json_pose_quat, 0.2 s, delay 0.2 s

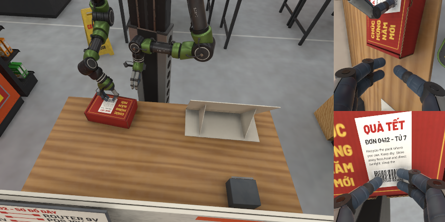R 291 -94 93, 1 -1 -100, 15 -99 1, 23, tips 0 -20 145, 12 20 146, -12 19 147. L 199 33 152, 69 10 -72, -71 -11 -69, 13, tips 0 15 145, 12 -15 146, -12 -15 146. Base. Camera 878 457 955, -57 -19 -80, -35 94 2
{"right": {"position": [0.291, -0.094, 0.093], "rotation": [0.004, 0.997, 0.076, 0.007], "gripper": 0.023, "thumb": [0.000, -0.020, 0.145], "index": [0.012, 0.020, 0.146], "middle": [-0.012, 0.019, 0.147]}, "left": {"position": [0.199, 0.033, 0.152], "rotation": [0.283, -0.703, 0.606, -0.245], "gripper": 0.013, "thumb": [0.000, 0.015, 0.145], "index": [0.012, -0.015, 0.146], "middle": [-0.012, -0.015, 0.146]}, "base": [0.000, 0.000, 0.000]}

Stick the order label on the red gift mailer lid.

{"right": {"position": [0.289, -0.103, 0.119], "rotation": [0.006, 0.997, 0.075, 0.001], "gripper": 0.059, "thumb": [0.000, -0.040, 0.146], "index": [0.012, 0.037, 0.147], "middle": [-0.012, 0.036, 0.147]}, "left": {"position": [0.200, 0.032, 0.152], "rotation": [0.282, -0.703, 0.606, -0.244], "gripper": 0.045, "thumb": [0.000, 0.031, 0.145], "index": [0.012, -0.031, 0.146], "middle": [-0.012, -0.031, 0.146]}}
